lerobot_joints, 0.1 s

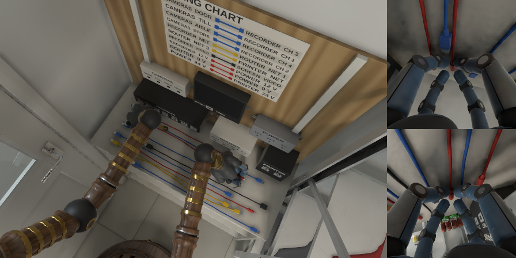R joints -19 24 4 71 -35 -92 65, 748 -207 27, 18 -51 -84, 57 -64 52, 19, tips 0 -19 179, 20 0 179, 0 20 179, -19 0 179. L joints -11 24 8 72 -35 -87 56, 764 329 27, 16 51 -84, -55 -66 -51, 20, tips 0 20 178, 20 0 179, 0 -19 178, -20 0 178. Torso joints 530. Base. Camera 409 -166 1264, 33 17 -93, 48 -88 0
{"right_j1.pos": -18.8, "right_j2.pos": 24.3, "right_j3.pos": 3.8, "right_j4.pos": 71.5, "right_j5.pos": -34.6, "right_j6.pos": -92.0, "right_j7.pos": 64.7, "right_grip.pos": 10, "right_thumb_x.pos": 0.0, "right_thumb_y.pos": -19.2, "right_thumb_z.pos": 178.5, "right_index_x.pos": 19.6, "right_index_y.pos": -0.1, "right_index_z.pos": 178.8, "right_middle_x.pos": -0.1, "right_middle_y.pos": 19.6, "right_middle_z.pos": 178.8, "right_ring_x.pos": -19.4, "right_ring_y.pos": 0.3, "right_ring_z.pos": 178.8, "left_j1.pos": -10.5, "left_j2.pos": 24.4, "left_j3.pos": 8.1, "left_j4.pos": 71.6, "left_j5.pos": -34.9, "left_j6.pos": -86.8, "left_j7.pos": 55.8, "left_grip.pos": 10, "left_thumb_x.pos": 0.0, "left_thumb_y.pos": 19.8, "left_thumb_z.pos": 178.3, "left_index_x.pos": 19.7, "left_index_y.pos": -0.1, "left_index_z.pos": 179.0, "left_middle_x.pos": 0.3, "left_middle_y.pos": -19.5, "left_middle_z.pos": 178.5, "left_ring_x.pos": -19.6, "left_ring_y.pos": 0.3, "left_ring_z.pos": 178.5, "t1.pos": 530.2, "forward.pos": 0.0, "left.pos": 0.0, "turn_left.pos": 0.0}

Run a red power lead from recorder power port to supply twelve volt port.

{"right_j1.pos": -18.8, "right_j2.pos": 24.2, "right_j3.pos": 3.8, "right_j4.pos": 71.5, "right_j5.pos": -34.5, "right_j6.pos": -92.0, "right_j7.pos": 64.7, "right_grip.pos": 6, "right_thumb_x.pos": 0.0, "right_thumb_y.pos": -15.2, "right_thumb_z.pos": 178.5, "right_index_x.pos": 14.6, "right_index_y.pos": -0.1, "right_index_z.pos": 178.8, "right_middle_x.pos": -0.1, "right_middle_y.pos": 14.6, "right_middle_z.pos": 178.8, "right_ring_x.pos": -14.4, "right_ring_y.pos": 0.3, "right_ring_z.pos": 178.8, "left_j1.pos": -10.5, "left_j2.pos": 24.3, "left_j3.pos": 8.1, "left_j4.pos": 71.7, "left_j5.pos": -34.9, "left_j6.pos": -86.8, "left_j7.pos": 55.8, "left_grip.pos": 6, "left_thumb_x.pos": 0.0, "left_thumb_y.pos": 15.8, "left_thumb_z.pos": 179.3, "left_index_x.pos": 14.7, "left_index_y.pos": -0.1, "left_index_z.pos": 179.0, "left_middle_x.pos": 0.3, "left_middle_y.pos": -15.5, "left_middle_z.pos": 179.5, "left_ring_x.pos": -15.6, "left_ring_y.pos": 0.3, "left_ring_z.pos": 179.5, "t1.pos": 530.3, "forward.pos": 0.1, "left.pos": 0.0, "turn_left.pos": 0.0}
